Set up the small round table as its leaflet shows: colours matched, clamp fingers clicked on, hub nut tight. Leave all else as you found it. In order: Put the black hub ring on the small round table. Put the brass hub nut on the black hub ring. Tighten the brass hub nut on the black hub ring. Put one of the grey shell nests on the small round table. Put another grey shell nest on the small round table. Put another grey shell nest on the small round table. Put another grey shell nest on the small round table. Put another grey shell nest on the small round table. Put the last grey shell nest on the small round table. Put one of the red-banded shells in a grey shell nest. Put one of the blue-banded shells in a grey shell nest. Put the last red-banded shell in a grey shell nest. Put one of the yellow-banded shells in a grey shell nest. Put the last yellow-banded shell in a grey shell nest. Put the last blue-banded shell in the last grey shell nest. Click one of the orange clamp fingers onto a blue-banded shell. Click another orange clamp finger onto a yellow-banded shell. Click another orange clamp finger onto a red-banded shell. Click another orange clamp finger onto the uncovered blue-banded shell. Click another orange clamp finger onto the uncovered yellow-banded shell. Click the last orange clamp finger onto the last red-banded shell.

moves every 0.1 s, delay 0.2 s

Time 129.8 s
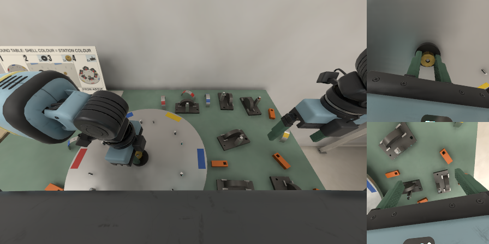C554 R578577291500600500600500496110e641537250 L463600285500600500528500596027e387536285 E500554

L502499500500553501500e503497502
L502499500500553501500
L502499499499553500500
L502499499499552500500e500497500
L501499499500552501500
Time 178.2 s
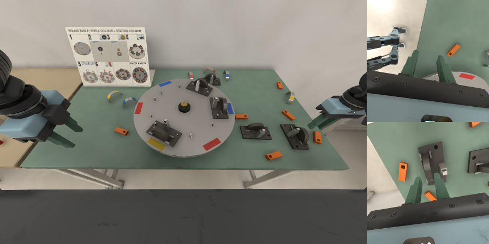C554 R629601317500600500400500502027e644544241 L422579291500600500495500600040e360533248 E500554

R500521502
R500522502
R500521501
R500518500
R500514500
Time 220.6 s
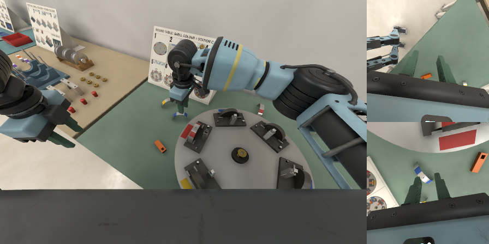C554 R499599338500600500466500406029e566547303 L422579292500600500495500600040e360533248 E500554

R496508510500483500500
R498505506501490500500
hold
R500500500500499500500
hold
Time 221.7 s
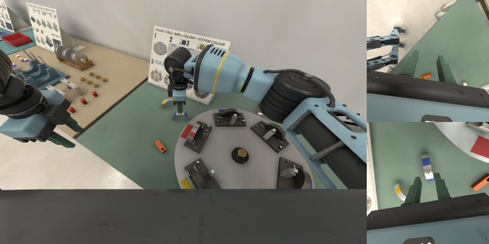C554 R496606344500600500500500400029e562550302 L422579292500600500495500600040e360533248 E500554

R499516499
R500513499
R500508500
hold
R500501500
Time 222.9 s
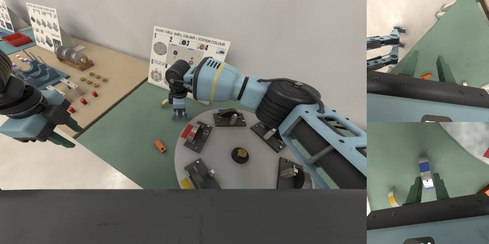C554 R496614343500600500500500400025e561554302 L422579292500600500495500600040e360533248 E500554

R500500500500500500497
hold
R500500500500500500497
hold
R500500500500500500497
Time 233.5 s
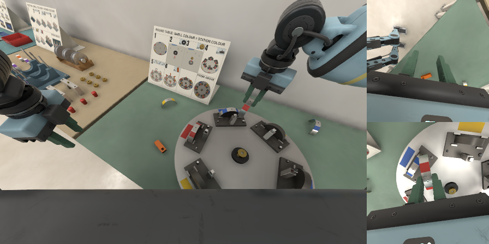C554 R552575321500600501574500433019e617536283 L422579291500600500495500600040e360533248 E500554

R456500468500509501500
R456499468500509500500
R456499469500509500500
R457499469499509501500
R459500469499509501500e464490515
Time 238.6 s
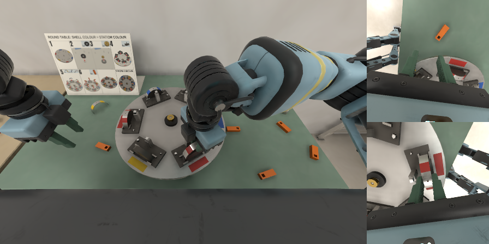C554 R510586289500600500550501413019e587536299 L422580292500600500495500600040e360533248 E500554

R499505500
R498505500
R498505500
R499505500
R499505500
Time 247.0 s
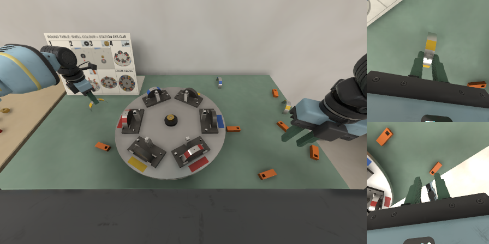C554 R578580290500600500592500460029e642539248 L393606357500600500574500433019e381539281 E500554

L533473470499517499500
L533473470499517499500
L532473469499518500500
L533473469499518500500
L534473469499518499500e497486494
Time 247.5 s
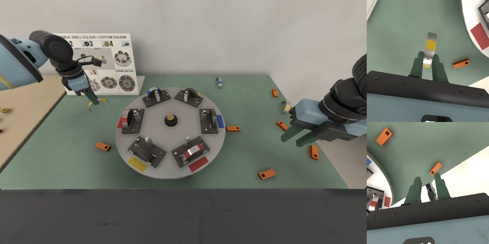C554 R578580290500600500592500460029e642539248 L410592341500600500549500413019e374533273 E500554

L534477469499518499500
L535481468499519500500
L536488466499520500500
L538492465499520500500
L539494465499520499500
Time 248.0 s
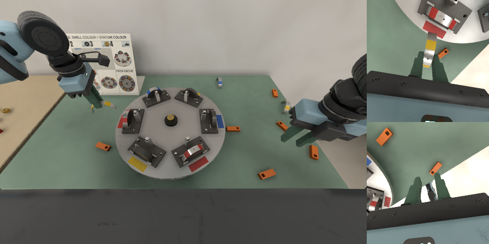C554 R578580290500600500592500460029e642539249 L428579324499600500516500401019e373527271 E500554

L538495465499520499500e509492508
L539496464499521500500e513490512
L539497465500521500500e516492515
L537502466500520499500e519493516
L534509468499518499500
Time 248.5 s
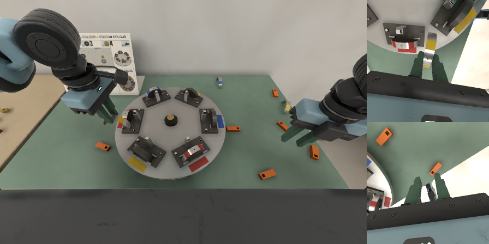C554 R578580290500600500592500460029e642539248 L449576304499600500477500403019e379523276 E500554

L527515474499514500500
L520520482499511500500
L512519489500507499500
L506514495500503499500
L502507498
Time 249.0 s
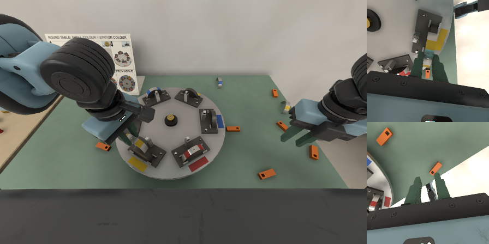C554 R578580290500600500592500460029e642539249 L464584290499600499451499413019e388525285 E500554

hold
hold
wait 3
L499500501
hold
hold
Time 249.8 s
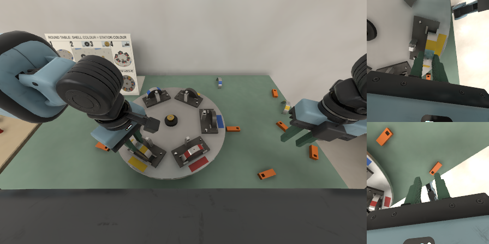C554 R578580290500600500592500460029e642539249 L465586290500600500450500413019e388526285 E500554

hold
L501501500
L501503499
L500505499
L500505499
L501505499501499500500
L501505499
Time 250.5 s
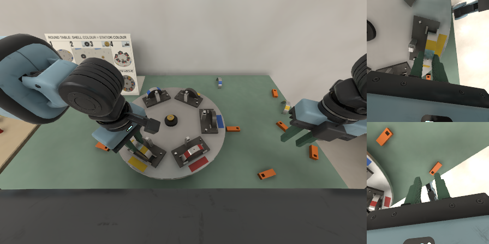C554 R578580290500600500592500460029e642539249 L465588289500600499450500413019e388527285 E500554

L501505499
L500505499
L500506499
L500506499
L500505500
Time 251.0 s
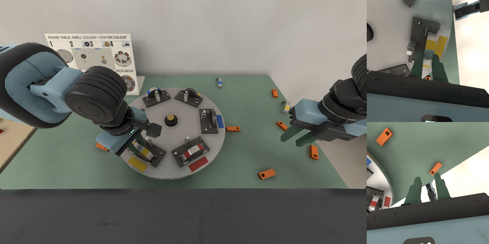C554 R578580290500600500592500460029e642539249 L465591289500600500451500413019e389529286 E500554

L500505500
L500505500
L500505500
L500505500
L500505500
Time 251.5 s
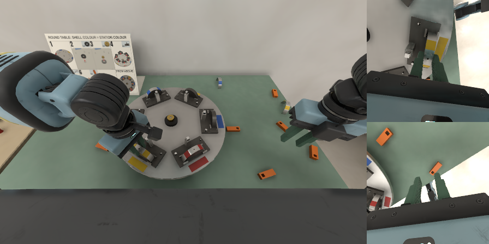C554 R578580290500600500592500460029e642539249 L465594289500600500451500413019e389530286 E500554

L500504500
hold
hold
R500503500 L500501500500500501510
R500506500
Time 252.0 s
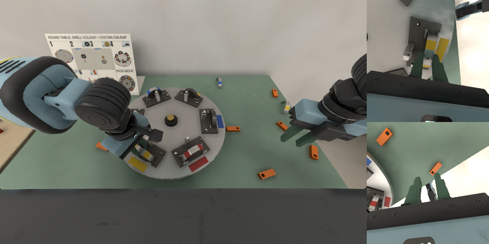C554 R578580290500600500592500460029e642539249 L465596289500600500451500413019e389531287 E500554

R500507500 L500496500
R500507500 L500488500
L499480500500502500500e496486496
L496475500500505500500e494483493
L490477500500513500500
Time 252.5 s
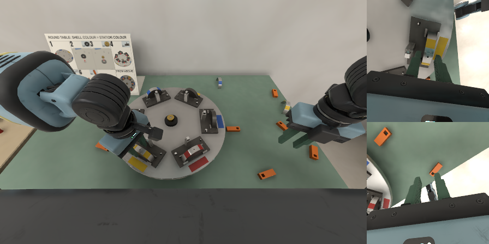C554 R578584290500600500592500460029e642540248 L465591289499600500450500414029e389528286 E500554

R500500500 L483483500500521500500
L477491501500529500500
L474496502499534500500
L473497501499536501500
L472497501500536501500
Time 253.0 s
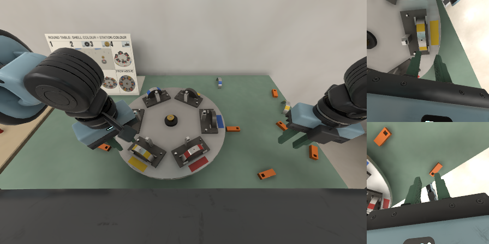C554 R578584290500600500592500460029e642540248 L455583289500600501418500443029e379527278 E500554

L472497501500536501500
L472497501500536501500e479504475
L472497501499536500500e481503474
L473497501499536500500
L472497502500537501500
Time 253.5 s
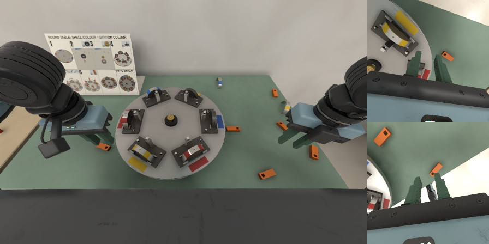C554 R578583290500600500592500460029e642540248 L440581289500600500400500507029e368530264 E500554

L472498502500536501500
L474497501500534500500
L477497501500531501500
L483498501500523501500
L489499501500515500500
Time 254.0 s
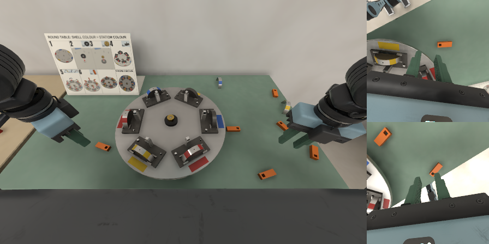C554 R578583290500600500592500460029e642540248 L426579290500600500425500566029e361534251 E500554

L494500500500507500500
hold
hold
hold
hold
hold
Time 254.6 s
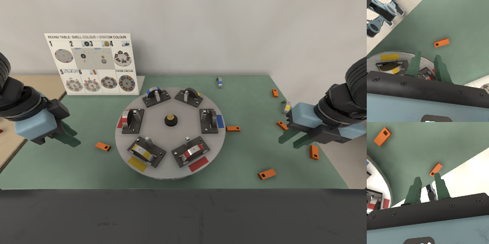C554 R578583290500600500592500460029e642540248 L422579290500600500435500576029e359535248 E500554

B502497502
B505493506
B508487510
B511482513
B514477516
B516473519
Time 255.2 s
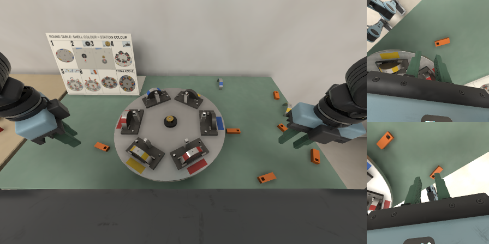C554 R578583290500600500592500460029e642540248 L423579290500600500435500576029e360535248 E500554

B518470522
B519467524
B521466525
B522465526
B522465526
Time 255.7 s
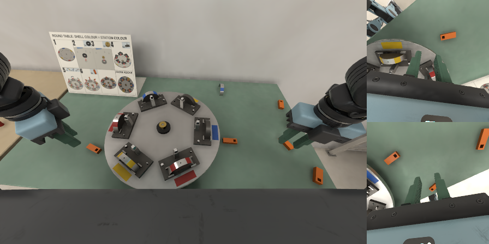C554 R578583290500600500592500460029e642540248 L422579290500600500435500576029e359535248 E500554

B521465526
B520467525
B518469523
B517472520
B515476517
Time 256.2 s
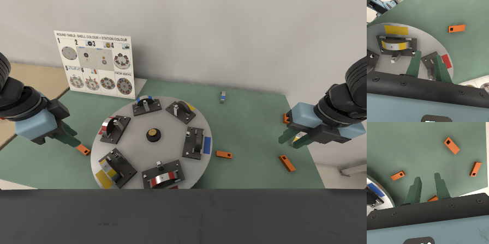C554 R578583290500600500592500460029e642540248 L422579290500600500435500576029e359535248 E500554

B512481514
B508485511
B505490507
B502496504
hold
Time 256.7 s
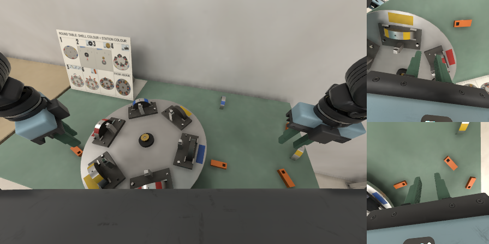C554 R578583290500600500592500460029e642540248 L422579290500600500435500576029e359535248 E500554

hold
hold
hold
R506503501500501500500
R512507503500502500500
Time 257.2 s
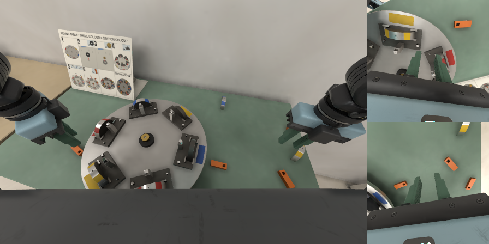C554 R578583290500600500592500460029e642540248 L422579290500600500435500576029e359535248 E500554

R522512505500504500500
R530517506500506500500
R537521508500507500500
R541523509500507500500
R542523509500508500500
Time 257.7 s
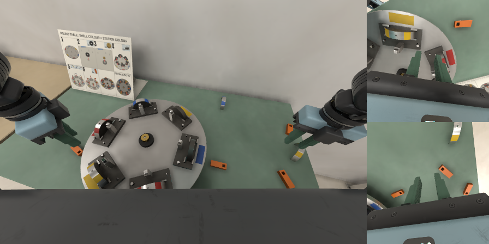C554 R591591293500600500588500453029e645542238 L422579290500600500435500576029e359535248 E500554

R541523509500508500500
R538521508501507499500
R534519507501506499500
R525514505500505500500
R516508504500503500500
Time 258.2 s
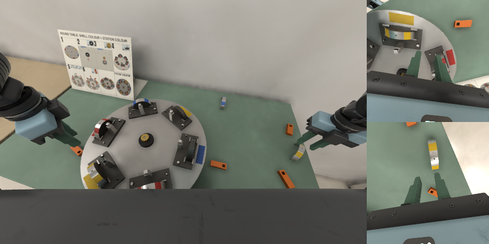C554 R612603298500600500581500441029e647542229 L422579290500600500435500576029e359535248 E500554

R507504502
hold
hold
hold
hold
R500502500
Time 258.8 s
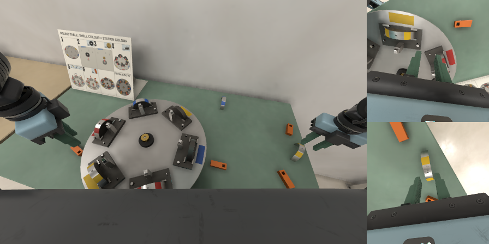C554 R617605299499600500579500439029e647542228 L422579290500600500435500576029e359535248 E500554

R501506500
R501511501500501499500
R501514501
R500516500
R500515500
R500511500
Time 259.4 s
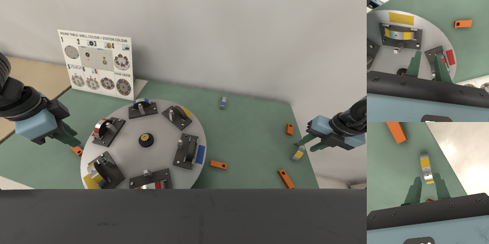C554 R617610299500600500579500438029e646543229 L422579290500600500435500576029e359535248 E500554

R500507500
R500504500
hold
hold
hold
